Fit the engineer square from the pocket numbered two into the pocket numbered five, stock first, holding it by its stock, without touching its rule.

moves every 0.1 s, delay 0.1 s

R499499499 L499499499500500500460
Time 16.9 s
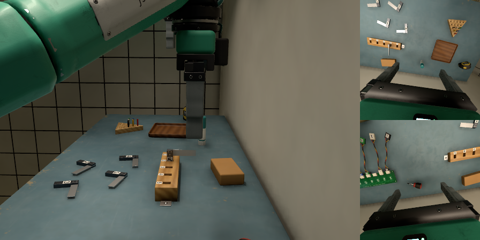C514 R505530361500600500501500600110e445514300 L494505492500600499501501600110e424489541

L499501496500500499460
L499504491500500499460e501494498
L499508483500500498460e498489499
L498513475500500496473e501491497
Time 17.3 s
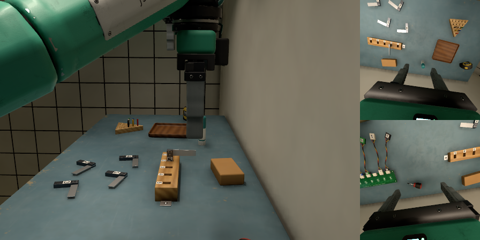C514 R505530361500600500501500600110e445514301 L494506490501600499501501600049e424488541

L499518468500500495500e505498495
R499499500 L499523463500500494500e510505492
L500527462500500494500e512510491
L500529462500500494500e513509489
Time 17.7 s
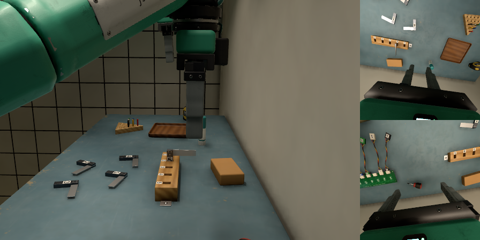C514 R505530361500600500501500600110e445514301 L494517473510599500501500600033e427487538

L499529462500500494500
L499530464499500494500
L499533466499500494500
L499535469500500494500
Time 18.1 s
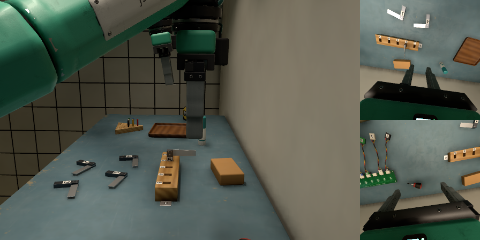C514 R505530361500600500501500600110e445514301 L494532457519598500501500600033e432492533

L500536470500500493500
L500537473500500493500
L500537477500501494500
L500534483499501495500
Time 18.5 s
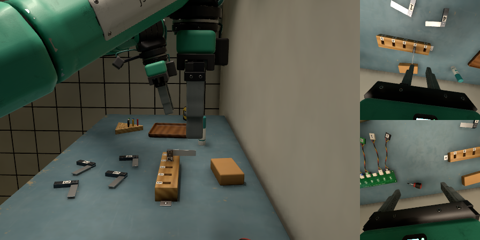C514 R505530360500600500501500600110e445514301 L495547446527596500501500600033e436498529

L499530488499500496500
L499524492500500496500
L499517494500500497500
L499512496
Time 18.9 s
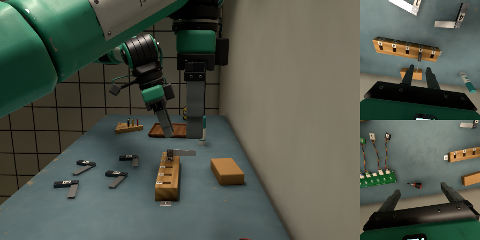C514 R505530361500600500501500600110e445514301 L495559441533594500502500600033e439505527

L499507498500500499500
hold
hold
hold
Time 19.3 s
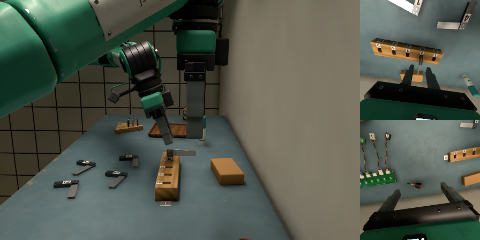C514 R505530360500600500501500600110e445514301 L495562441534594500502500600033e439507526

hold
hold
L499498500
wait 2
L499500500
L499507500499500500500
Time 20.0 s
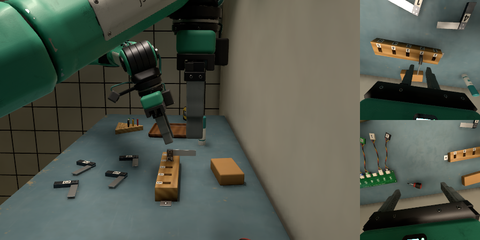C514 R505530361500600500501500600110e445514301 L495562441534594500502500600033e439507526

L500516500
L500520500499501500500
L500521499
L499516500
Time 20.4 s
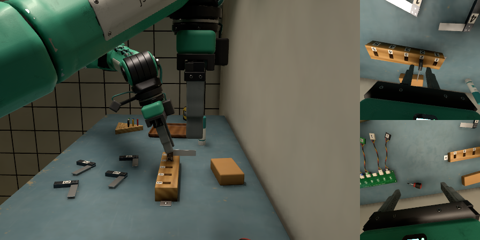C514 R505530361500600500501500600110e445514301 L495570441534594498502501600033e439512526

L499509499500500500468
L499504500
L499501500
hold
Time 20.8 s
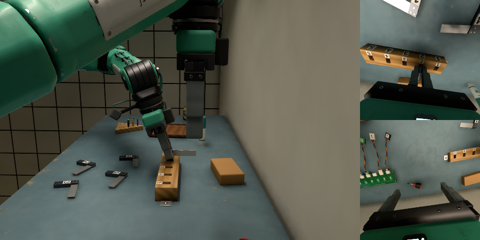C514 R505530361500600500501500600110e445514301 L495573441534594498502501600009e439513526

hold
L499496500
L499491500
L499485500
L499481500e502489498
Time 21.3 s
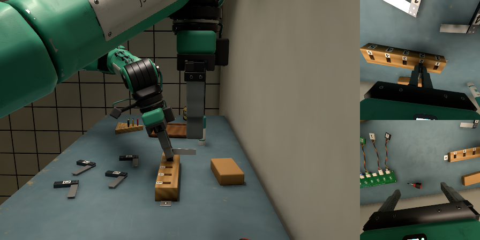C514 R505530361500600500501500600110e445514301 L495571441534594498502501600009e439512526

L499480499
L499481497
L499484491
L499488483
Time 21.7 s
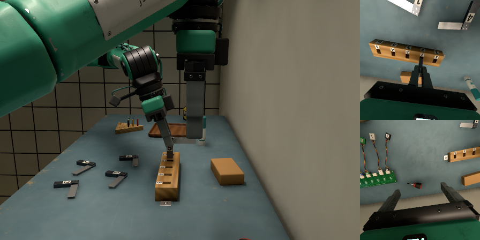C514 R505530361500600500501500600110e445514301 L495563440534594498502501600009e440508525

L498492471
L498495460
L499498455500500499500e521499461
L498501455e519498461
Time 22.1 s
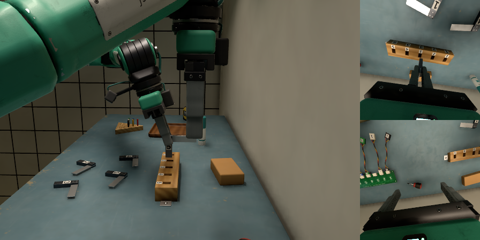C514 R505530361500600500501500600110e445514301 L495560425534594498502501600009e447507512

L498503460
L498505468
L498506479
L498507488
